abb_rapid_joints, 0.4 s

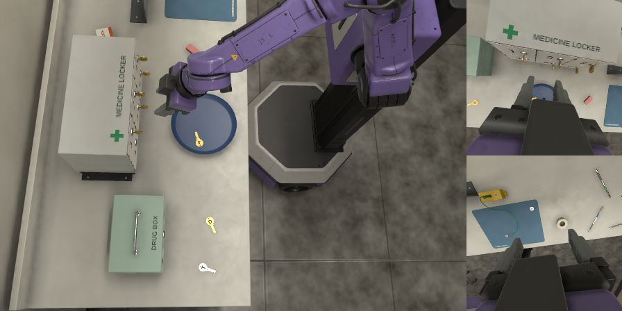R joints 152 0 -30 86 38 -82 -8, 507 -428 236, 0 0 -100, 0 -100 0, 94. L joints 162 -14 -12 110 55 -39 -30, 560 257 207, 47 -8 -88, -6 -100 6, 41. Torso joints 726. Camera 503 653 1090, -11 -29 -95, -99 3 10
T_ROB_R: MoveAbsJ [152.0,0.4,-29.7,86.2,37.6,-82.2,-8.4], vmax, fine, tool0;
T_ROB_R: g_MoveTo 94.0;
T_ROB_L: MoveAbsJ [162.4,-13.6,-12.5,110.4,54.8,-39.2,-30.3], vmax, fine, tool0;
T_ROB_L: g_MoveTo 41.2;
Set_torso [726.3];

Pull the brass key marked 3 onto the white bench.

T_ROB_R: MoveAbsJ [152.0,0.3,-29.7,86.4,37.6,-82.1,-8.4], vmax, fine, tool0;
T_ROB_L: MoveAbsJ [162.8,-6.6,12.1,121.5,55.2,6.6,-47.6], vmax, fine, tool0;
T_ROB_L: g_MoveTo 32.2;
